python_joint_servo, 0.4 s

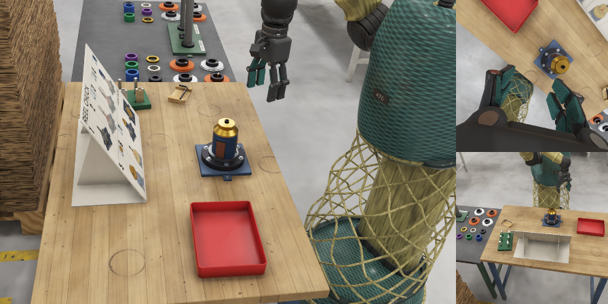R joints 148 23 44 116 -43 -61 53, 603 -42 297, 0 1 -100, 9 -100 -1, 72. Torso joints 602. Camera 1306 867 906, -45 -67 -58, -86 50 10
arm.servo_j([2.592, 0.397, 0.767, 2.020, -0.746, -1.066, 0.918])
arm.gripper.move(0.072)
torso.move(0.602)

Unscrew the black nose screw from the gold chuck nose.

arm.servo_j([2.533, 0.492, 0.650, 2.025, -0.865, -1.026, 0.808])
arm.gripper.move(0.061)
torso.move(0.600)
